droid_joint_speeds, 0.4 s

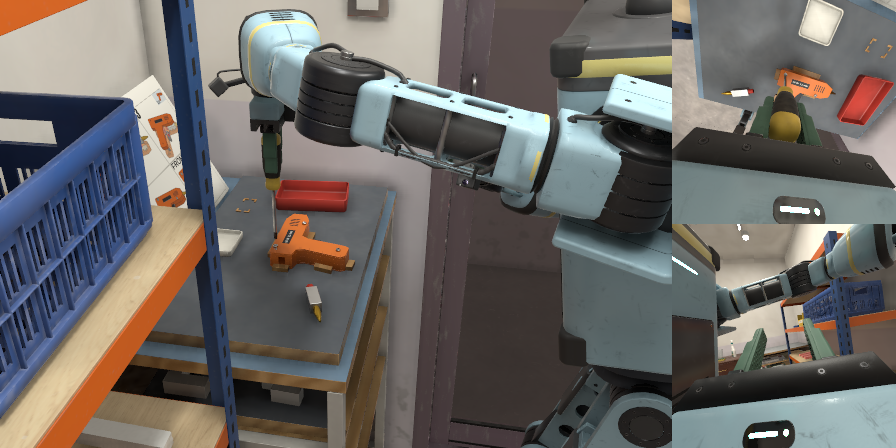R joints 6 19 -30 130 -58 42 -86, 259 9 1134, 6 87 48, 100 -9 3, 52. L joints 109 10 -98 61 -80 89 68, 563 67 1091, 0 2 -100, 31 -95 -2, 29. Torso joints 508. Base. Camera 16 989 1571, 37 -79 -49, -91 -42 0

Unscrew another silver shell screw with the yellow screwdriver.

[0.00, 0.00, 0.00, 0.00, 0.00, 0.00, 0.00, 0.53, 0.01, 0.01, 0.01, 0.01, 0.00, 0.02, -0.13, 1.00, 0.000, 0.000, 0.000, 0.000]
